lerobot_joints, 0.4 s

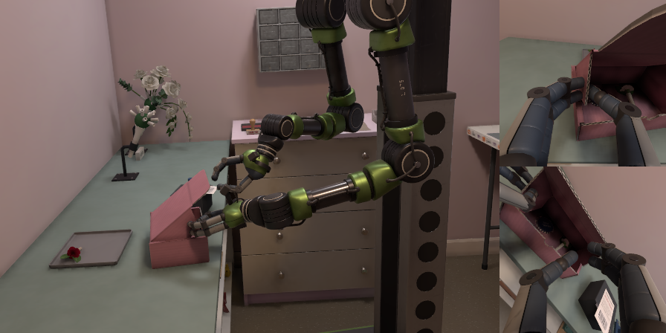R joints -36 -25 126 0 -62 51, 443 -41 172, 94 6 -34, 33 -49 81, 14, tips 0 -16 145, 12 15 146, -12 15 146. L joints -2 -18 97 84 -48 6, 529 110 103, 95 -16 -27, -16 -99 0, 0, tips 0 10 144, 12 -5 143, -12 -6 146. Torso joints 653. Base. Camera 552 1369 614, -14 -95 -27, -99 15 -5
{"right_j1.pos": -36.5, "right_j2.pos": -24.9, "right_j3.pos": 125.8, "right_j4.pos": -0.4, "right_j5.pos": -62.3, "right_j6.pos": 51.3, "right_grip.pos": 11, "right_thumb_x.pos": 0.0, "right_thumb_y.pos": -15.7, "right_thumb_z.pos": 144.5, "right_index_x.pos": 11.5, "right_index_y.pos": 15.1, "right_index_z.pos": 145.8, "right_middle_x.pos": -11.5, "right_middle_y.pos": 14.9, "right_middle_z.pos": 145.9, "left_j1.pos": -1.5, "left_j2.pos": -18.1, "left_j3.pos": 96.9, "left_j4.pos": 83.9, "left_j5.pos": -47.8, "left_j6.pos": 6.0, "left_grip.pos": 0, "left_thumb_x.pos": 0.0, "left_thumb_y.pos": 10.4, "left_thumb_z.pos": 144.3, "left_index_x.pos": 11.5, "left_index_y.pos": -4.6, "left_index_z.pos": 142.9, "left_middle_x.pos": -11.5, "left_middle_y.pos": -6.0, "left_middle_z.pos": 145.6, "t1.pos": 652.6, "forward.pos": 0.0, "left.pos": 0.0, "turn_left.pos": 0.0}

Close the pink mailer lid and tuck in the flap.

{"right_j1.pos": -44.3, "right_j2.pos": -15.8, "right_j3.pos": 126.7, "right_j4.pos": -11.5, "right_j5.pos": -85.6, "right_j6.pos": 45.3, "right_grip.pos": 13, "right_thumb_x.pos": 0.0, "right_thumb_y.pos": -17.5, "right_thumb_z.pos": 144.9, "right_index_x.pos": 11.5, "right_index_y.pos": 16.4, "right_index_z.pos": 146.2, "right_middle_x.pos": -11.5, "right_middle_y.pos": 16.2, "right_middle_z.pos": 146.3, "left_j1.pos": -1.5, "left_j2.pos": -18.0, "left_j3.pos": 96.8, "left_j4.pos": 83.6, "left_j5.pos": -47.9, "left_j6.pos": 6.2, "left_grip.pos": 0, "left_thumb_x.pos": 0.0, "left_thumb_y.pos": 0.7, "left_thumb_z.pos": 140.4, "left_index_x.pos": 11.5, "left_index_y.pos": 7.8, "left_index_z.pos": 137.3, "left_middle_x.pos": -11.5, "left_middle_y.pos": -5.0, "left_middle_z.pos": 145.6, "t1.pos": 652.5, "forward.pos": 0.1, "left.pos": -0.2, "turn_left.pos": 0.0}
